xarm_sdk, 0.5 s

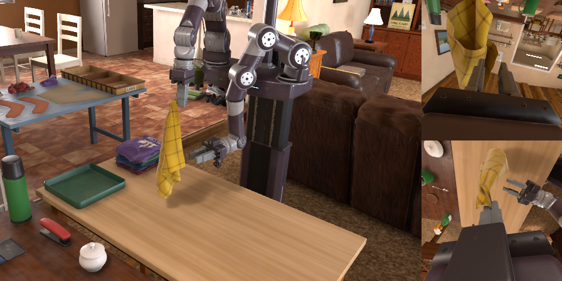R 514 -5 1258, 7 3 -100, -95 -31 -8, 3. L 460 17 1030, 98 -21 -7, 21 98 0, 29. Base. Camera 1546 858 1711, -75 -53 -40, -60 80 5
right.set_servo_cartesian([514.2, -5.4, 1258.0, -175.4, 0.3, -72.1])
right.set_gripper_position(31)
left.set_servo_cartesian([459.5, 17.1, 1030.1, 176.9, 86.2, 165.0])
left.set_gripper_position(258)
base.move(0.0, 0.0, 0.0)

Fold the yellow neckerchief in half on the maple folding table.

right.set_servo_cartesian([514.2, -5.4, 1258.2, -175.4, 0.3, -72.1])
left.set_servo_cartesian([459.4, 17.0, 1030.1, 176.9, 86.2, 165.0])
